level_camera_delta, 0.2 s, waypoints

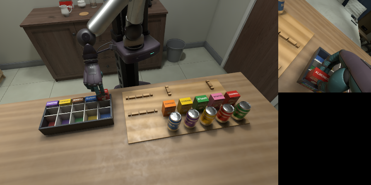R -189 516 479, 1 100 2, 16 2 -99, 21, tips 15 27 124, 24 63 126, 7 63 125, -10 43 56, -22 42 51. Base. Camera 623, -2 74 67, 100 3 0

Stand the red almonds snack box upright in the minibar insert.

R500534499500500500485t501510497i498495498m499495498r500500500l500500500 B500500500
